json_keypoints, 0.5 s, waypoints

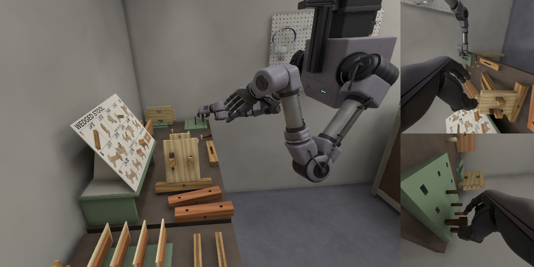R 553 -666 878, 8 -77 -63, 97 -7 21, 23, tips 15 20 125, 23 73 126, 5 44 74, -11 40 66, -27 38 59. L 479 152 1149, 67 -22 -71, 34 94 3, 50, tips 15 -14 124, 23 -79 125, 5 -79 125, -14 -79 121, -35 -80 109. Base. Camera 613 891 1416, -2 -91 -40, -100 4 -5
{"right": {"points": [543.7, -573.5, 953.5, 532.2, -664.5, 873.2, 574.1, -667.7, 882.3], "thumb": [15.0, 20.1, 124.8], "index": [22.8, 72.7, 125.9], "middle": [5.0, 43.5, 73.9], "ring": [-11.3, 39.8, 65.8], "little": [-27.1, 37.8, 59.0]}, "left": {"points": [398.1, 178.3, 1233.8, 490.7, 185.2, 1150.0, 466.9, 119.2, 1147.7], "thumb": [14.8, -14.1, 124.5], "index": [23.4, -79.0, 125.4], "middle": [5.0, -79.5, 125.4], "ring": [-13.7, -79.3, 121.4], "little": [-34.9, -79.9, 109.4]}, "base": [0.0, 0.0, 0.000]}

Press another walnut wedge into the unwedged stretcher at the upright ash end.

{"right": {"points": [544.6, -572.9, 952.8, 537.9, -664.7, 874.3, 567.7, -667.1, 880.5], "thumb": [15.0, 29.3, 124.8], "index": [21.5, 63.7, 126.0], "middle": [5.0, 43.5, 74.0], "ring": [-11.3, 39.9, 65.4], "little": [-27.1, 37.8, 59.1]}, "left": {"points": [399.1, 180.0, 1233.6, 491.6, 184.8, 1149.7, 467.0, 119.5, 1147.9], "thumb": [14.9, -14.1, 124.5], "index": [23.3, -79.1, 125.4], "middle": [5.0, -78.8, 125.3], "ring": [-13.6, -79.4, 121.5], "little": [-34.8, -80.0, 109.3]}, "base": [0.0, 0.6, 0.000]}
